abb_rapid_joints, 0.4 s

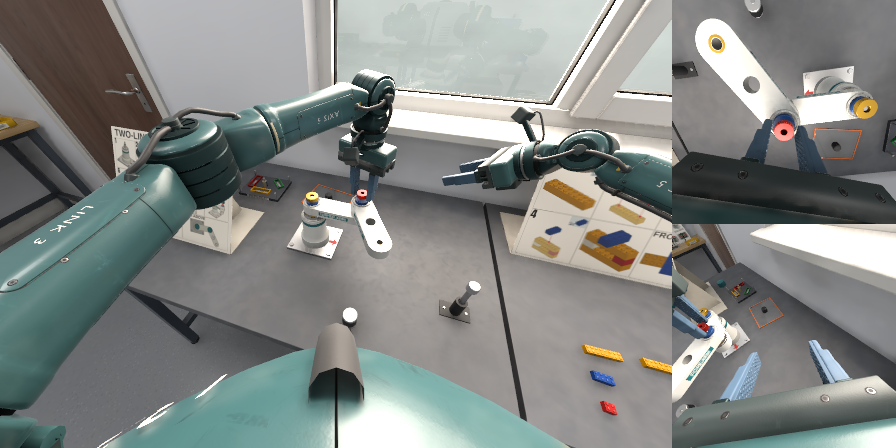R joints 73 69 -74 97 -77 40 -24, 578 -281 247, 60 54 -59, 67 -74 1, 68. L joints 91 -8 -86 44 -92 94 -166, 551 -61 216, 0 0 -100, 62 78 0, 33. Torso joints 402. Base. Head 0 45. Camera 111 0 552, 71 0 -71, 0 -100 0
T_ROB_R: MoveAbsJ [73.4,68.8,-73.8,96.7,-77.0,39.7,-24.0], vmax, fine, tool0;
T_ROB_R: g_MoveTo 67.5;
T_ROB_L: MoveAbsJ [91.5,-8.2,-86.0,44.4,-91.5,93.8,-166.0], vmax, fine, tool0;
T_ROB_L: g_MoveTo 32.6;
Set_torso [401.5];
Set_base [0.0,0.0,0.0];
Set_head [0.1,45.1];

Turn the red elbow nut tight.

T_ROB_L: MoveAbsJ [91.5,-8.2,-86.0,44.6,-91.5,93.7,-125.5], vmax, fine, tool0;
Set_base [-0.1,0.1,0.0];
